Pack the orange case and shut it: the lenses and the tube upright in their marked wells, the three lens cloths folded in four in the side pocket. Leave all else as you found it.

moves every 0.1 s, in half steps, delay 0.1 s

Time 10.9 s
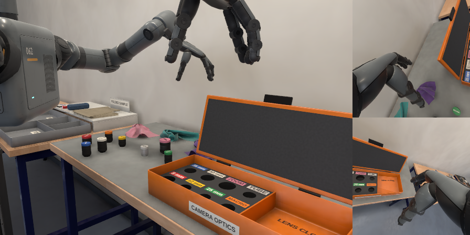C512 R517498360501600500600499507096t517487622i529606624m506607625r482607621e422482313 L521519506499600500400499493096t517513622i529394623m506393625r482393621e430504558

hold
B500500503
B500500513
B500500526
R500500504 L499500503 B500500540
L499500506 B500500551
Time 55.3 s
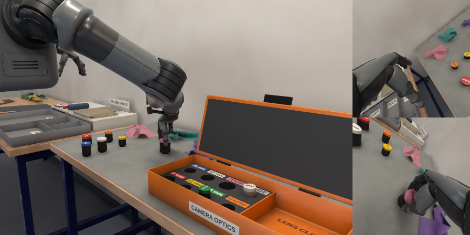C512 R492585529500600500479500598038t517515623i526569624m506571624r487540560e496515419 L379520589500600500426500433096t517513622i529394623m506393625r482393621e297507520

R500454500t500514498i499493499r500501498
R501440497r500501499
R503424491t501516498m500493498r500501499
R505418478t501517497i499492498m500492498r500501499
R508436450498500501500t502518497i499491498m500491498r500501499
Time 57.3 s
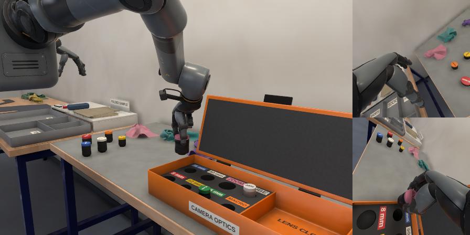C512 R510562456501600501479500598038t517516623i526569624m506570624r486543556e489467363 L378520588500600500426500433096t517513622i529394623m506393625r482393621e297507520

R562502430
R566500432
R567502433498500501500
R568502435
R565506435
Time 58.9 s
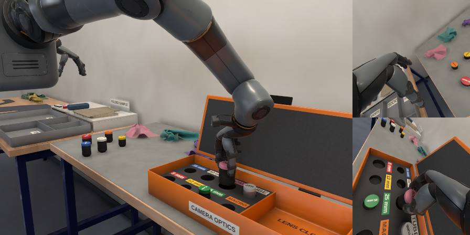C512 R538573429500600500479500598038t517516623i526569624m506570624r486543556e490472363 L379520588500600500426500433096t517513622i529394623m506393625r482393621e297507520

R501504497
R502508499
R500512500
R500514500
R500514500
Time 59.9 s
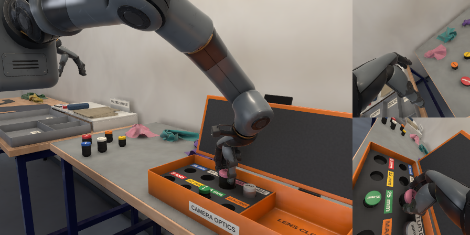C512 R538579428500600500479500598038t517516623i526569624m506570624r486543556e491476364 L379520589500600500426500433096t517513622i529394623m506393625r482393621e297507520

R500512500
R500508500
R497506499
R500504500
R500502500
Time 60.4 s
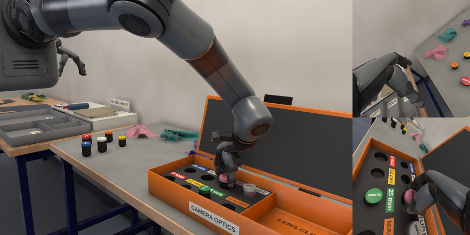C512 R538582428500600500479500598038t517516623i526569624m506570624r486543556e491479365 L379520589500600500426500433096t517513622i529394623m506393625r482393621e297507520

hold
hold
Rt500509499i500496499m500496499
Rt499500500i500499500m500499500
Rt500499500i500501500m500501500
Rt500499500i500502500m500502500
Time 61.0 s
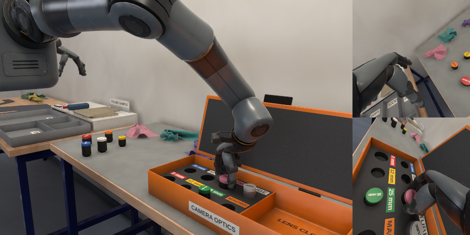C512 R538582428500600500479500598040t516513623i526570625m506571625r486543556e491479365 L379520589500600500426500433096t517513622i529394623m506393625r482393621e297507520

R500500500t501499500i500503500m500502500
Rt500498500i500503500m500503500
Rt500492500i501511500m500510500r500499504
Rt500493500r500499505
Rt500497500i501508500m500507500r500499505
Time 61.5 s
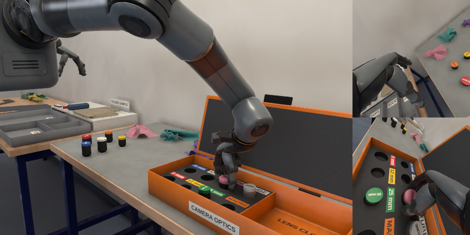C512 R538582428500600500479500598053t516509624i526577625m506578625r487542558e491479365 L379520589500600500426500433096t517513622i529394623m506393625r482393621e297507520

Rt500502500r500499505
Rt500504500r500499505
Rr500499504
hold
Rr500500501
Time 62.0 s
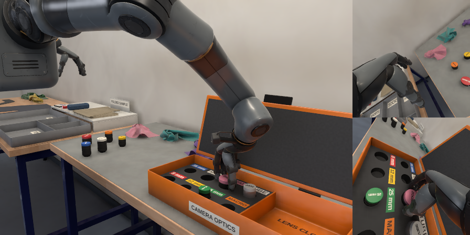C512 R538582428500600500479500598056t517510624i527583625m506583625r487540566e492479365 L379520589500600500426500433096t517513622i529394623m506393625r482393621e297507520

hold
R500492500t500499500i500502500m500502500
R500480500
R498462501
R498448501
R486442511
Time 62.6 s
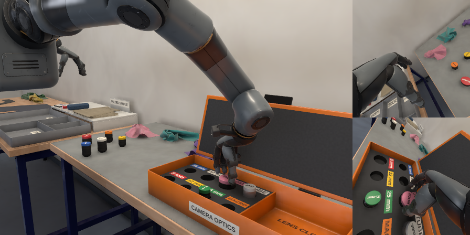C512 R538575428500600500479500598058t517510623i527584625m506584625r487541566e490474364 L379520589500600500426500433096t517513622i529394623m506393625r482393621e297507520

R465444530
R445458547
R435478558
R430492564
R427496564
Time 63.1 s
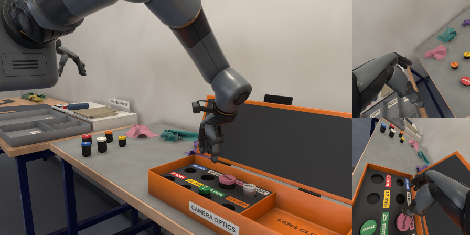C512 R523566441500600500479500598058t517509623i527584625m506584625r487541566e488465362 L378520589500600500426500433096t517513622i529394623m506393625r482393621e297507520

R427496564
R428494565
R428494565
R427496564
R430498564
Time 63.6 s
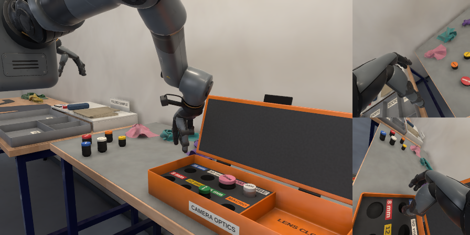C512 R504565458500600499479501598058t517509623i527584625m506584625r487541566e490469364 L378520589500600500426500433096t517513622i529394623m506393625r482393621e297507520

R430498564e516542514
R430500564e520554520
R429500567
R430502569
R431502566
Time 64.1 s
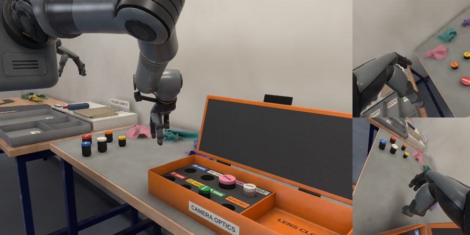C512 R485565476500600499480501598058t517509623i527584625m506584625r487541566e494485369 L379520588500600500426500433096t517513622i529394623m506393625r482393621e297507520

R432502565500498500500
R431502566
R432500568
R431502566
R429502567
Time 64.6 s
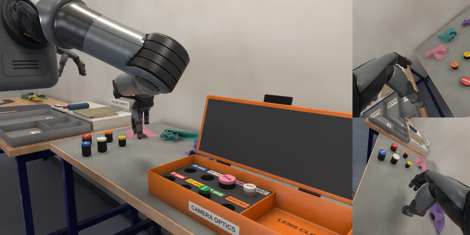C512 R467566494500600499479501598058t517509623i527584625m506585625r487541566e495507385 L379520589500600500426500433096t517513622i529394623m506393625r482393621e297507520

R431502566
R431500566
R431502566
R429502567
R431500566
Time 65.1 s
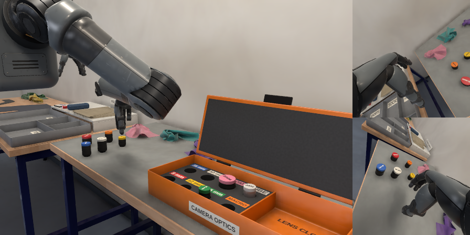C512 R448566512500600499479501598058t517509623i527584625m506585625r487541566e491523407 L379520589500600500426500433096t517513622i529394623m506393625r482393621e297507520

R430502564e473526584
R430502564
R432504565
R432506565
R445520552
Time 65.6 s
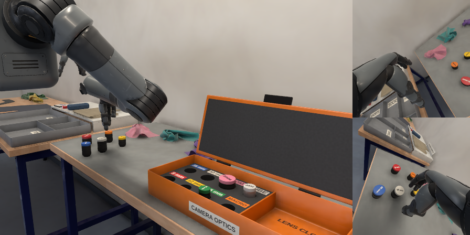C512 R429568529500600499479501598058t517509623i527584625m506585625r487541566e481529430 L379520589500600500426500433096t517513622i529394623m506393625r482393621e297507520

R466540532
R487550513503500501500
R498542501
R503526498
R502512499
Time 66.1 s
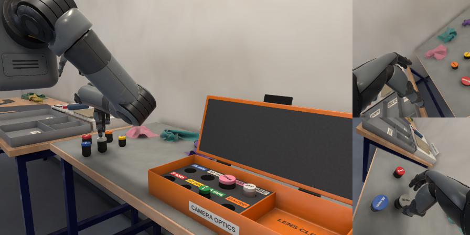C512 R425577534500600500479500598058t517509623i527584625m506585625r487541566e476532433 L379520588500600500426500433096t517513622i529394623m506393625r482393621e297507520

hold
hold
hold
R501506497
R501516497
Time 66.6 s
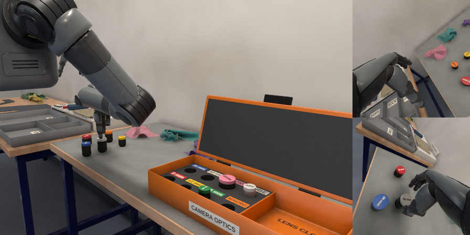C512 R425578534500600500479500598058t517509623i527584625m506585625r487541566e476532432 L379520589500600500426500433096t517513622i529394623m506393625r482393621e297507520

R501526497
R499532498
R500528500
R500520500
R501512497
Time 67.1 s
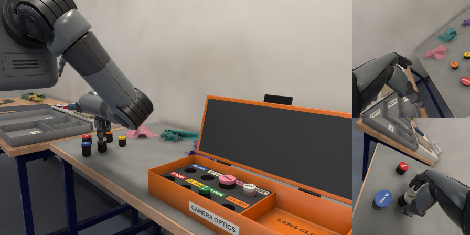C512 R425585534500600500479500598058t517509623i527584625m506585625r487541566e474534431 L378520589500600500426500433096t517513622i529394623m506393625r482393621e297507520

hold
hold
hold
Rt500505500i500495500m500495500
hold
Rt500505500i500495500m500495500
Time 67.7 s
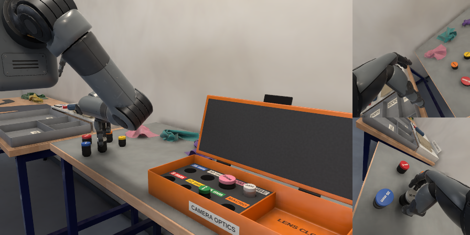C512 R425586533500600500479500598052t517513624i527581625m506581625r487541566e474534431 L378520589500600500426500433096t517513622i529394623m506393625r482393621e297507520

Rt500504500i500495500m500495500
Rt500504500i500495500m500495500
Rt500504500i500495500m500495500
Rt500504500i500495500m500495500
Rt500504500i500495500m500495500
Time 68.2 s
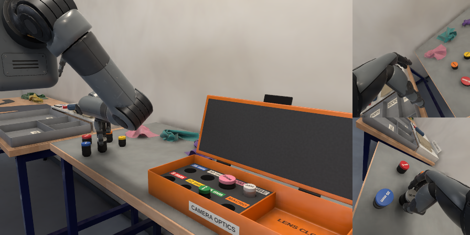C512 R425586533500600500479500598040t517518624i526575625m506575625r487541566e474534431 L379520589500600500426500433096t517513622i529394623m506393625r482393621e297507520

Rt500504500i500495500m500495500
Rt500504500i500495500m500494500
Rt500499500i499495500m500500499
Rt500506499i500498499m500497499
R500500500t501513498i500496499m500495498r500500497
Rt501516497i500495498m500494498
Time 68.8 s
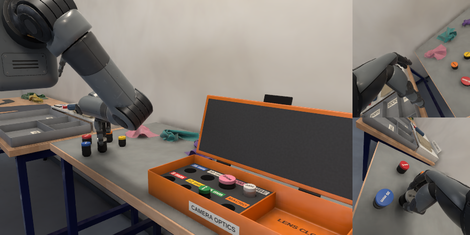C512 R425586533500600500479500598034t517519624i526569625m506570625r487541566e474534431 L378520589500600500426500433096t517513622i529394623m506393625r482393621e297507520

Rt501512498i500496499r500500497
Ri500494499m500493498r500500497
Rr500500497
Rr500500497
hold
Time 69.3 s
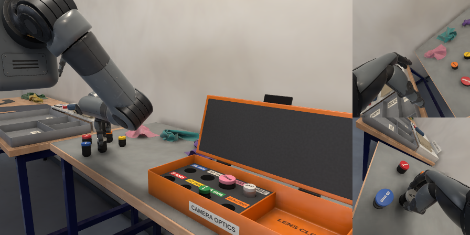C512 R425586533500600500479500598032t517521624i526569625m506570624r487541561e474534431 L379520589500600500426500433096t517513622i529394623m506393625r482393621e297507520

R500492500t501512498r500501497
R500480500
R500462500
R500448500r500501498e518484510
R505432497t501513498
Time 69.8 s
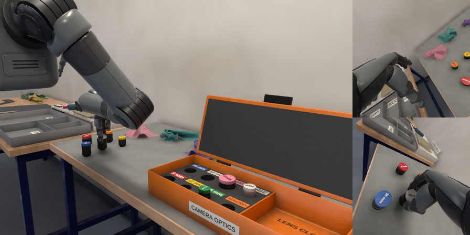C512 R425580533500600500479500598032t517521624i526569625m506570625r487542558e476532432 L379520589500600500426500433096t517513622i529394623m506393625r482393621e297507520

R512418490t501514497i500494498r500501499
R529426474t501516497i499493499m500492498
R548448457t501517496i499492498
R562474441
R569488434m500491497
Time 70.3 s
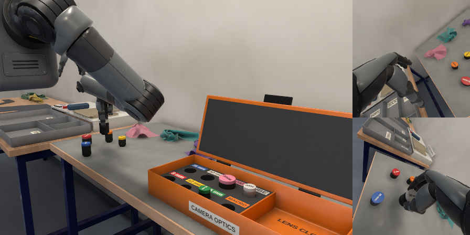C512 R432564527500600500479500598032t516521624i526569625m506570625r486543556e485527424 L378520589500600500426500433096t517513622i529394623m506393625r482393621e297507520

R572496435
R570500436
R569500437
R569498437
R570498436
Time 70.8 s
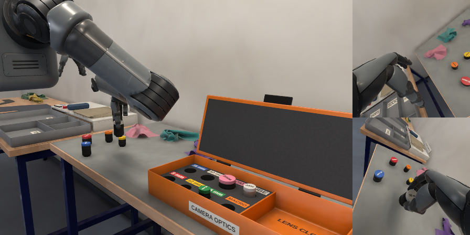C512 R451563509500600501479499598032t516521623i525569625m506570625r486543556e493519401 L379520589500600500426500433096t517513622i529394623m506393625r482393621e297507520

R570498436e519440419
R570500436
R572500435
R569500437
R569498437
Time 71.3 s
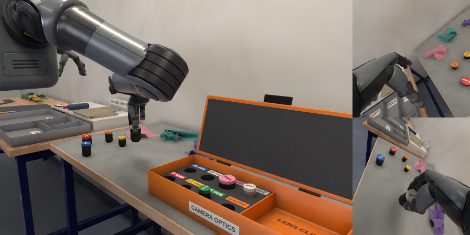C512 R470562492500600500479500598032t516521623i525569625m506570625r486543556e496502380 L379520589500600500426500433096t517513622i529394623m506393625r482393621e297507520

R569498437
R570498436
R572498437
R572500435
R570500436
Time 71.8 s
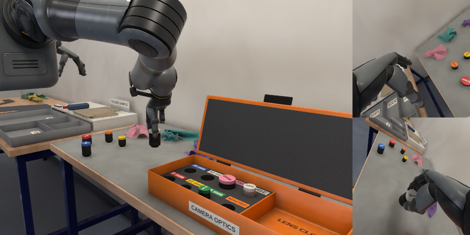C512 R489562475500600500479500598032t516521623i525569625m506570625r486543556e493480367 L379520588500600500426500433096t517513622i529394623m506393625r482393621e297507520

R570498436
R572500435
R570502436500502500500
R570502436
R569502437
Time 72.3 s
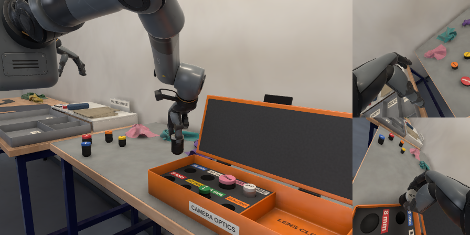C512 R508562457500600501479499598032t516521623i525569625m506570625r486543556e489466363 L379520589500600500426500433096t517513622i529394623m506393625r482393621e297507520

R569504437
R569506437497500499500
R556518447
R535538466
R516546485t502516496
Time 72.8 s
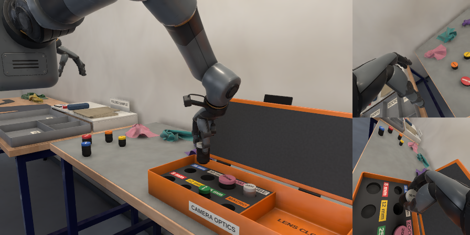C512 R524564443500600500479500598032t516521623i525569625m506570625r486543556e488465362 L379520589500600500426500433096t517513622i529394623m506393625r482393621e297507520

R506540494
R500526500
hold
hold
hold
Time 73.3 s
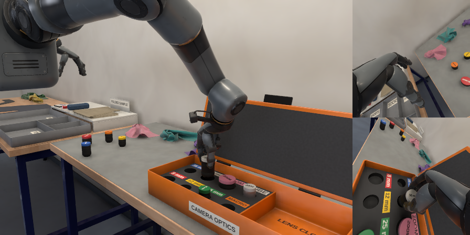C512 R526573441500600500479500598032t517521623i525569625m506570625r486543556e490472363 L379520589500600500426500433096t517513622i529394623m506393625r482393621e297507520

hold
R500502500
R500504500
R498506501
R498508501
R500510500
